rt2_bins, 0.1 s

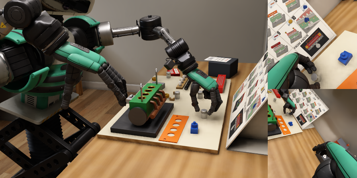R 459 -398 1028, 0 1 -100, 87 50 1, 96, tips 15 -12 123, 21 106 124, 4 106 125, -13 107 122, -28 104 102. L 633 20 846, -1 0 -100, -98 18 1, 29, tips 15 -25 124, 24 -68 125, 6 -69 125, -10 -40 66, -21 -39 59. Base. Camera 759 -907 1256, -35 87 -34, 93 36 -6

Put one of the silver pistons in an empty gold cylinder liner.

0 128 128 128 128 128 128 0 128 128 128 128 128 128 128 128 128 128 128 128 128 128 128 128 128 128 128 128 128 177 128 128 128 128 128 128 128 128 128 128 128 128 128 128 128 128 128 128
